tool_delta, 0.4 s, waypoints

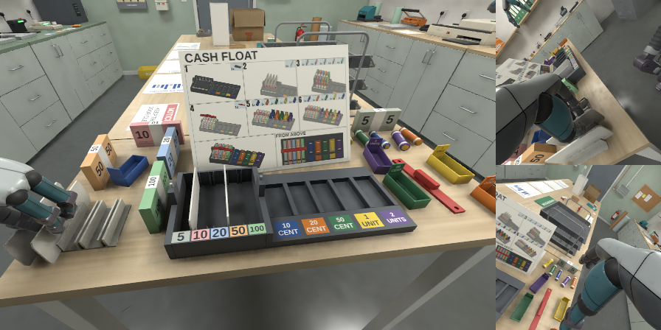R 437 10 383, 0 100 0, -12 0 99, 119, tips 21 -14 152, 30 130 154, 6 130 155. L -340 303 224, 4 98 18, -99 6 -12, 12, tips 21 -42 153, 30 -74 155, 5 -74 154. Base. Head -7 39. Camera 369, 0 62 78, 100 0 0

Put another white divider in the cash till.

R500500500 L500500500500500500491t500495500i500505500m500505500 B500500500
